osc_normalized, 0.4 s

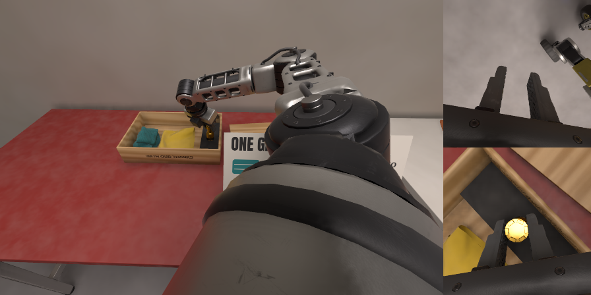R 388 -553 88, -4 -45 -89, -100 9 0, 25. L 330 229 138, 0 0 -100, -81 -59 0, 28. Base. Head -62 44. Camera 79 -72 526, 34 -63 -69, -88 -47 0

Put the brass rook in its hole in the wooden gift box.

[-0.005, 0.004, -0.099, 0.000, 0.000, 0.000, 0.72, 0.000, 0.000, 0.000, 0.000, 0.000, 0.000, 0.49, 0.000, 0.000, 0.000, 0.000, 0.000]
